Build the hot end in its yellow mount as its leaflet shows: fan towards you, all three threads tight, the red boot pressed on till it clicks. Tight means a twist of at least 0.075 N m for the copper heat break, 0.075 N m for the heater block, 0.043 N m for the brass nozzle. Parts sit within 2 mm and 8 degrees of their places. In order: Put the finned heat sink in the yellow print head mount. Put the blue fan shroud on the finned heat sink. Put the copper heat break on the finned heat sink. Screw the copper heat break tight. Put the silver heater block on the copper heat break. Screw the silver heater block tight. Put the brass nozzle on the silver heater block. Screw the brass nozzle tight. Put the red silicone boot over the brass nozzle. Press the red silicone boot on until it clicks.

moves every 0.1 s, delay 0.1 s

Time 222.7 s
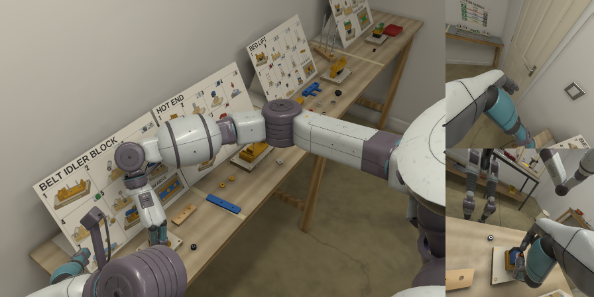C541 R451738430498600498559500419006t524539633i526577636m509554593e535675478 L427649339458562566574481565119t521514652i530370654m506370654e487698248

R501499498502467498500t500504500i501495500
Rt500498500i501495500
Rt500499500i500499500
R500500501501503500500t500503498i500498498m500500499
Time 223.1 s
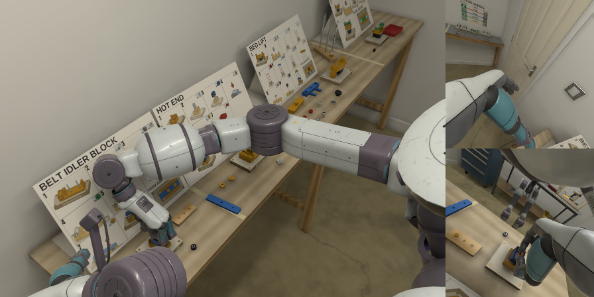C541 R451738430500600499585500447001t524541634i528571636m509554593e529673472 L427649338458562566574481564119t521514652i530370654m506370654e487698248

R500500500500512500500t501507497i501496497m500499496
R499500500500525500500t501508496i501494496
R499501501500540500500i501494497m500500496e525508528
R500501502500551500500t501507497i501493497m500500496
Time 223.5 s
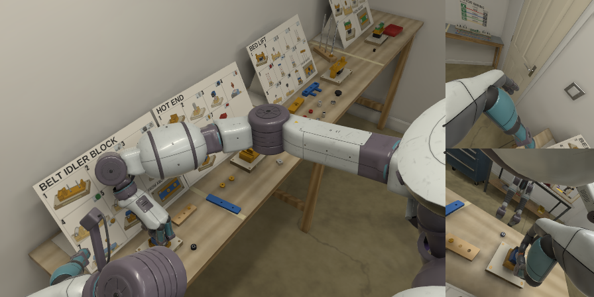C541 R450738430500600501571500429000t524544632i528571635m509554589e534675477 L427649338458562567574481564119t521514652i530370654m506370654e487698248

R500500503499556501500m500500496e544507545
R500500502498557501500m500500496
R500501502498557501500m500500496e549501543
R500501501498554501500e547490539
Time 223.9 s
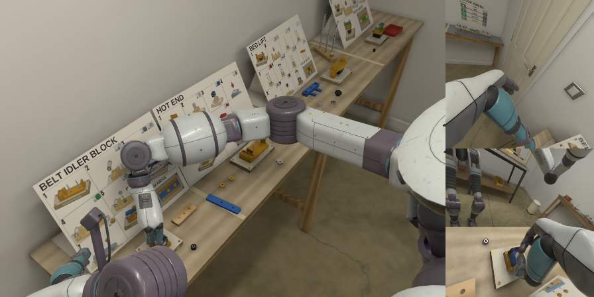C541 R450738430501600501502501400000t524544632i528570635m509554584e551677494 L427649339458562567574481564119t521514652i530370654m506370654e487698248

R501500501499548502500m500500497
R501500501499542502500e531484524
R501500501499538502500m500501498
R501501501499536502500
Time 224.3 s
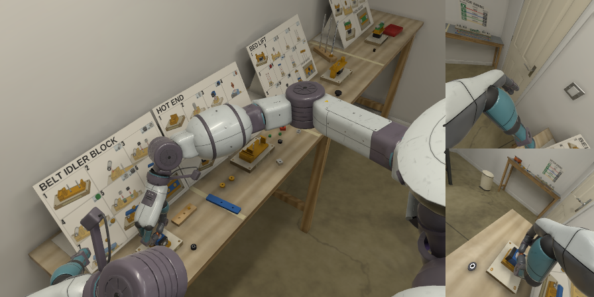C541 R450738431501600501441502419000t524544632i528570635m509554580e563670504 L427649339458562567574481564119t521514652i530370654m506370654e487698248

R502501501499534502500
R502501500499533501500t502508497i501492496m500501499e513508506
R501501500500535501500e511530501
R501501500501539501500e508548495
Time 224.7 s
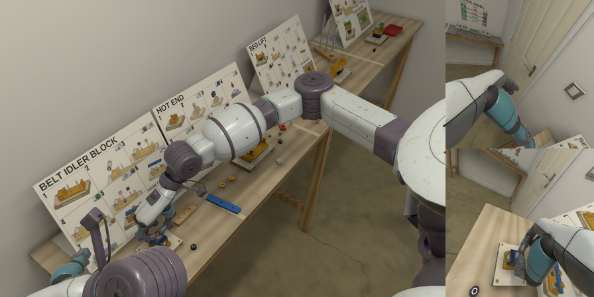C541 R451738431501600499411500455000t524544633i527570635m509556579e568672506 L427649338458562567574481564119t521514652i530370654m506370654e487698248

R501501500501541501500e502548490
R501501500501544501500
R501500500501547500500
R501500499501551500500
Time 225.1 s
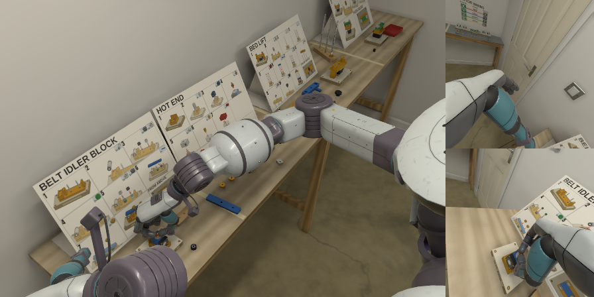C541 R451738432500600499401500511000t524544633i527571635m509556579e566687502 L427649339458562566574481564119t521514652i530370654m506370654e487698248

R501500499502555500500t501507497e463515470
R501500499502557500500t501503498i501496498
R501500498503557499500t500499500i500500499e455515457
R501500498502543499500i500501500
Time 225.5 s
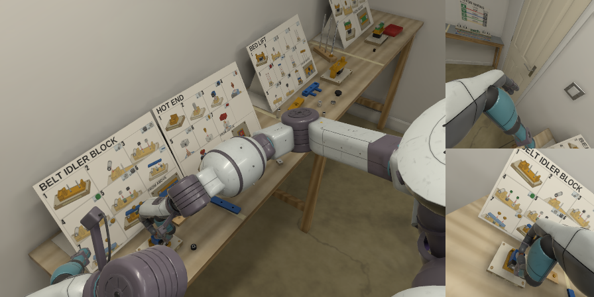C541 R451738432499600498435501576000t524544633i527571635m509556579e552694489 L427649339458562566574481564119t521514652i530370654m506370654e487698249

R501499498503522499500t500499500
R501500500t500499500i500502500
Rt500498500
Rt500495500i499506500m500500501
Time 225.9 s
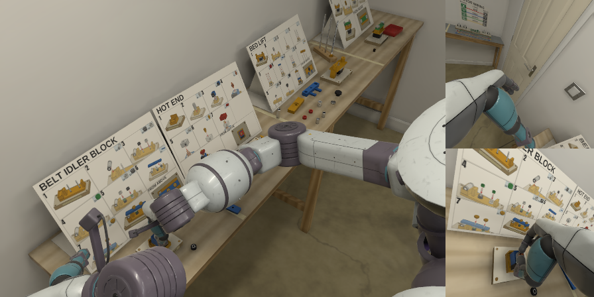C541 R452738431499600500460500592001t524543633i527572635m509556579e547695483 L427649339458562566574481564119t521514652i530370654m506370654e487698248

Rm500499507
Rm500500507
R500500500500495500500m500500507
R500500501500475500500t500500501m500500507e517490521
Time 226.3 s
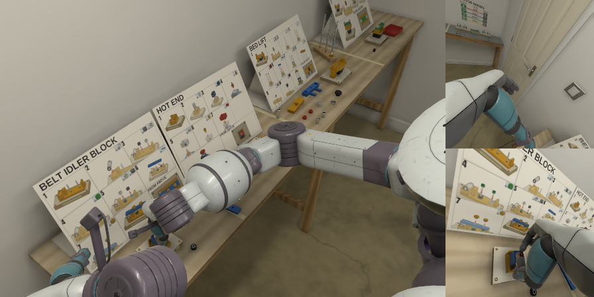C541 R452738431500600500459500591008t524538633i526578635m509555585e547695484 L427649338458562566574481564119t521514652i530370654m506370654e487698248

R499500502499454500500m500499506
R500500503499442500500m500499504e543481542
R500499502499440500500
R500499500498444501500e538483531
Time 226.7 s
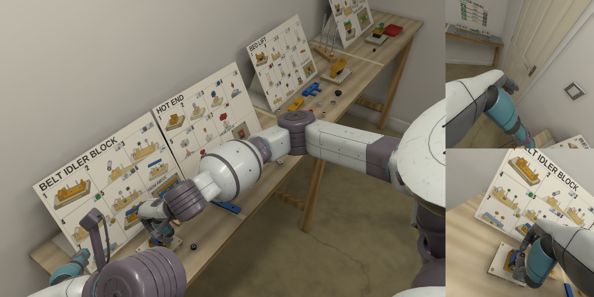C541 R451738432501600501414500551007t524538634i526578635m509554592e561688498 L427649339458562567574481564119t521514652i530370654m506370654e487698248

R499500500498450501500
R498499500498455501500e521484517
R498500500497459500500e512481512
R498499501497462500500
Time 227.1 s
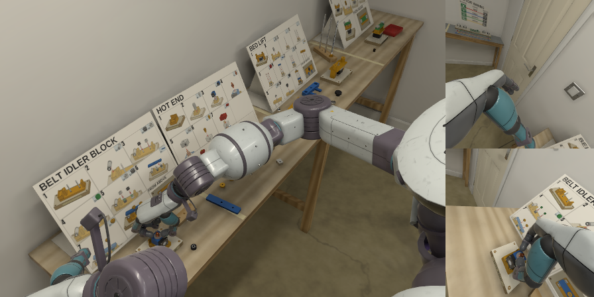C541 R451738431501600502401501485007t524538634i526578635m509554592e568681504 L427649338458562567574481564119t521514652i530370654m506370654e487698248

R499499501498463500500
R499499500498463500500
R499499499498463500500
R499500499498463500500t500502500i500499500
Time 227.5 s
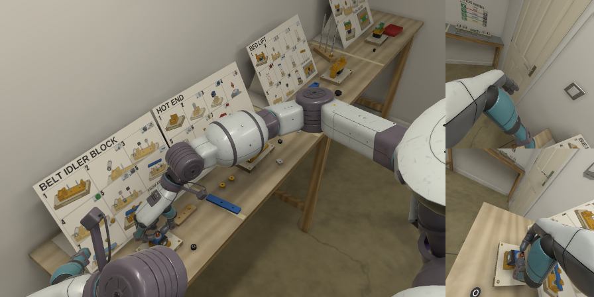C541 R451738431500600501422501438007t524538634i526578635m509554592e567680504 L427649339458562566574481564119t521514652i530370654m506370654e487698248

R499500499499461500500t500505500i500495500
R499500499499459499500
R499501498499461499500t500504500i500495500
R499500498500475499500t500503500i500495500
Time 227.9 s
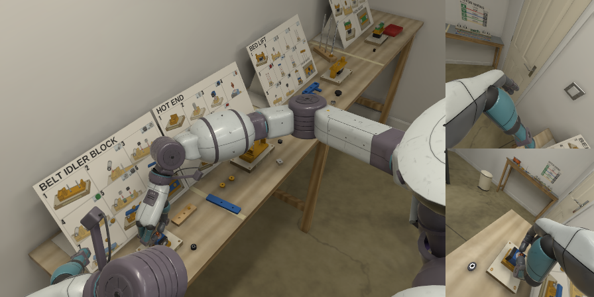C541 R450738431499600500465500406001t524543634i527574635m509554592e558684497 L427649339458562566574481564119t521514652i530370654m506370654e487698248

R499500499500490499500t500498500i500498500
Rt501502498i501497498m500500499
R501501501500502499500t501506496i501494496m500500496
R500500500500511500500t501510495i501492495
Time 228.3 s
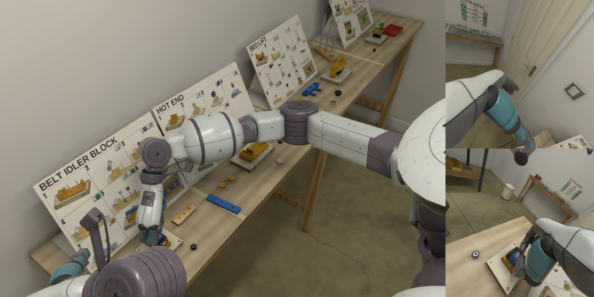C541 R450738430500600500480500402000t524543633i527571635m509554592e556684495 L427649339458562566574481564119t521514652i530370654m506370654e487698248

R500500500500522500500m500500496
R500499501500532500500t501510496i502491496m500500496
R501499502500537501500m500500496
R501499502500539501500m500500496e523489518
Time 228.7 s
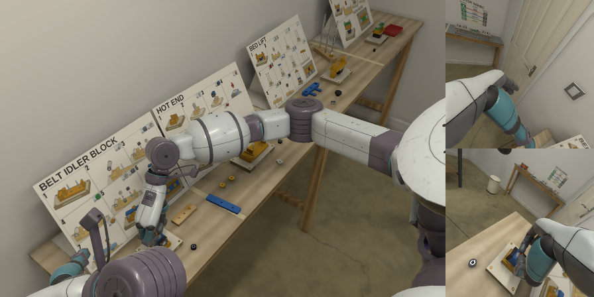C541 R450738431501600500449500414000t524544633i527571635m509554586e563683501 L427649338458562567574481564119t521514652i530370654m506370654e487698248

R501500501500539501500m500500496
R501500501500538501500
R501500501500538501500m500501497
R501500501500538501500
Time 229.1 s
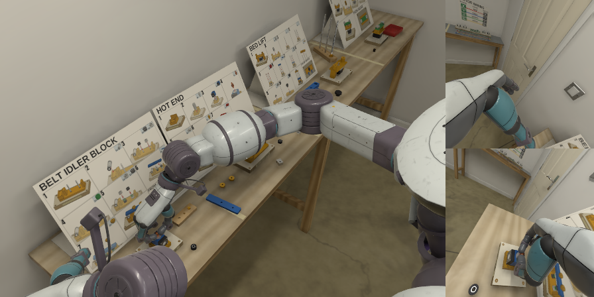C541 R450738431501600500412501452000t524544633i528571635m509554581e569680505 L427649338458562567574481564119t521514652i530370654m506370654e487698248

R501500500501539501500
R501500500501541501500m500501498e492508493
R501500500501545500500
R501500500501549500500
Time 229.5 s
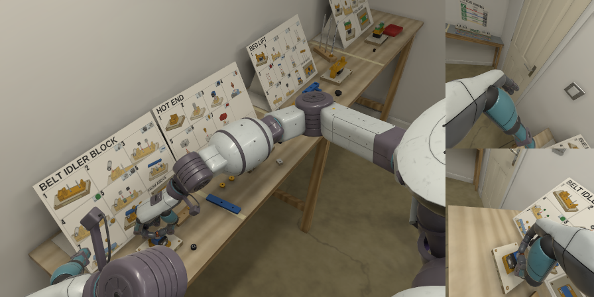C541 R451738431500600499400500505000t523545633i528571635m509556579e566684503 L427649339458562566574481564119t521514652i530370654m506370654e487698248

R502500499501553500500e466514474
R501500500502557500500
R501500500502545500500
R501500499502524499500
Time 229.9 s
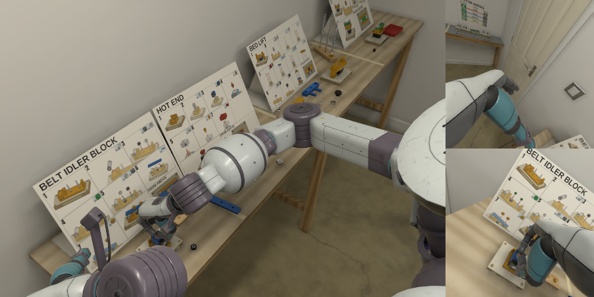C541 R451738431499600498429501571000t522545633i528571635m509556578e554690492 L427649339458562566574481564119t521514652i530370654m506370654e487698249

Rt505509496
hold
hold
R500500499501500500500
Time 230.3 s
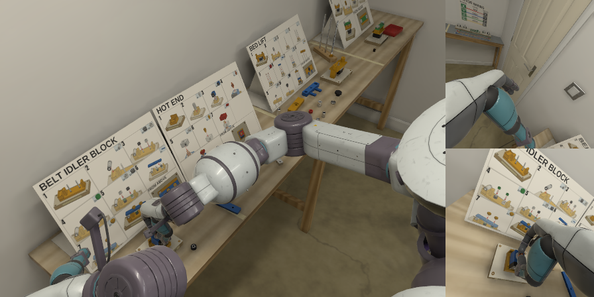C541 R452738432500600499438500578000t523545633i528571635m509556578e552691490 L427649339458562566574481564119t521514652i530370654m506370654e487698249

hold
hold
R500501500
Rt503506497i500493496e500496501
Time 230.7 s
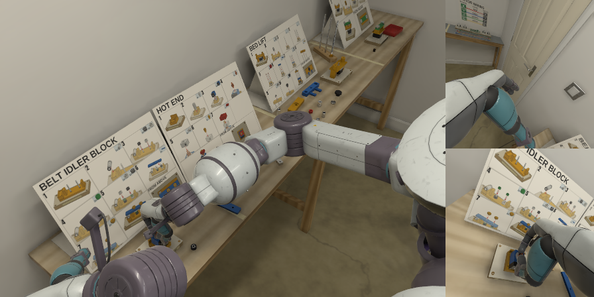C541 R452738431500600500438500578000t523545633i528571635m509556578e552691490 L427649339458562566574481564119t521514652i530370654m506370654e487698249

R500500500t501502499i500498499
Rt500499500i501500500
Ri501501500
R500500500500496500500t500499500i500502500
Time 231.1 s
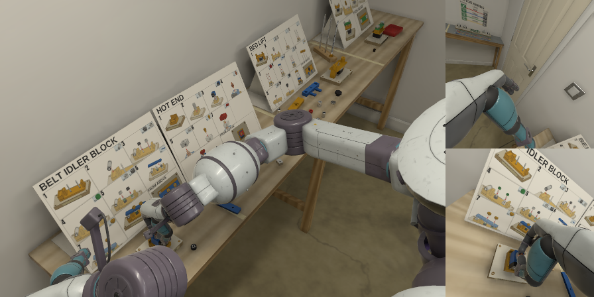C541 R451738431500600500438500578000t522544633i528571635m509556578e552690490 L427649339458562566574481564119t521514652i530370654m506370654e487698248

R499500500500480500500t500498500
R499500501500464500500t500496500i499504500
R500499502499455500500t501495500i499506500m500499505e533486529
R500499502499453500500m500499507
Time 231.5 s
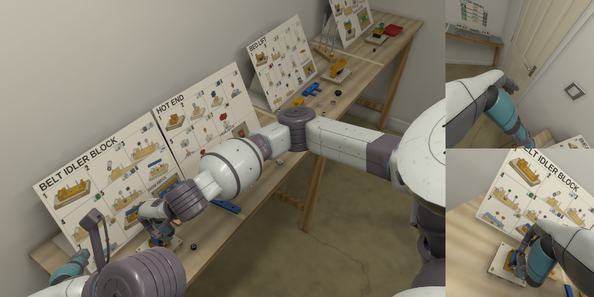C541 R451738431501600501416500554004t522541633i527574635m509556578e559686497 L427649338458562567574481564119t521514652i530370654m506370654e487698248

R499499501498453500500t501498501i499503500m500500507
R498501500498453501500t501504501i500497500m500499510e524487518
R498500500498455501500t501506501i500495500e515473516
R499500501498458501500i500495500e505459512
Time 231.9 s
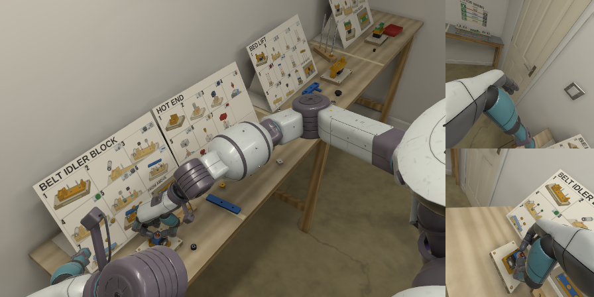C541 R451738431501600502400501492004t524541633i527576635m509554590e568679505 L427649339458562567574481564119t521514652i530370654m506370654e487698248

R499499501498472500500t500504500i500495500e500466507
R499499502498488500500t500498499i501495500
Rt500501498i500498498
Rt501505497i501496497m500500497
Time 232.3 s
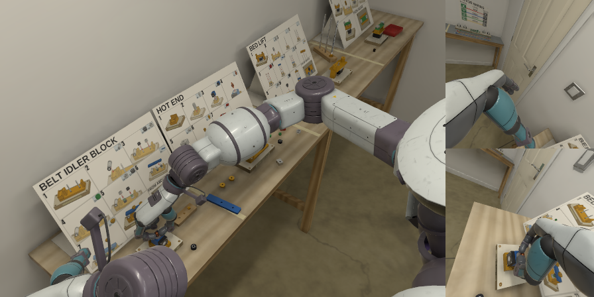C541 R451738431500600501408500460000t524543633i527571636m509554592e568671506 L427649338458562566574481564119t521514652i530370654m506370654e487698248

R500500500499508500500t501510495i501493495m500499496
R500500500500519500500t501507497i501495497m500500496
R501500500500530500500t501506498i501495498m500500496e496504497
R501500500500537500500i501494498m500500496
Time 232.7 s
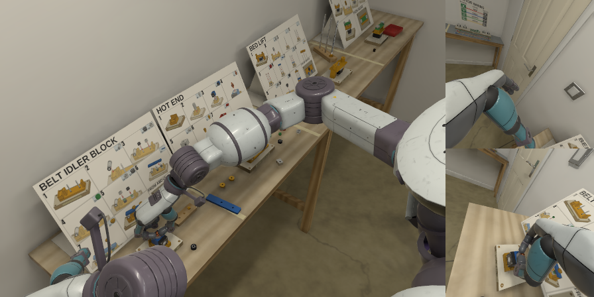C541 R451738431500600500403500476000t524544632i527571635m509554588e567672506 L427649339458562566574481564119t521514652i530370654m506370654e487698248

R501500500501542500500t501508497i501493497m500500496
R501500500501547500500t502509496i501492496m500500496e476511483
R501500500502551500500i502491495m500500496
R501501501502554500500t504509496m500500496e462511471
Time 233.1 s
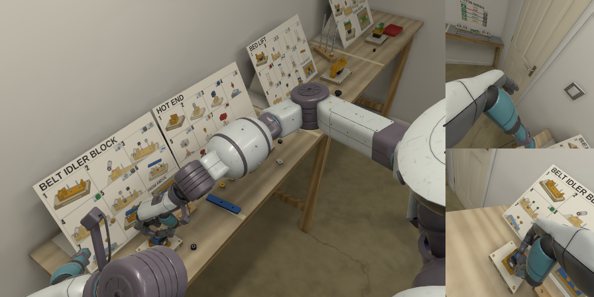C541 R451738431500600498406501535000t522545632i527571635m509554583e560676500 L427649339458562566574481564119t521514652i530370654m506370654e487698248

R501501500502548500500m500501497
R501500500502530500500
hold
hold
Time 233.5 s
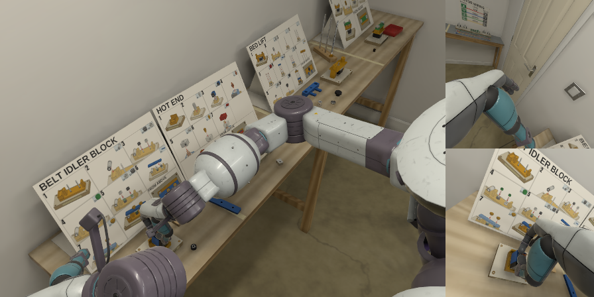C541 R451738431499600499437500578000t522545632i528570635m509555579e550680492 L427650338458562566574481564119t521514652i530370654m506370654e487698248

hold
hold
Rt505509496m500501499
hold
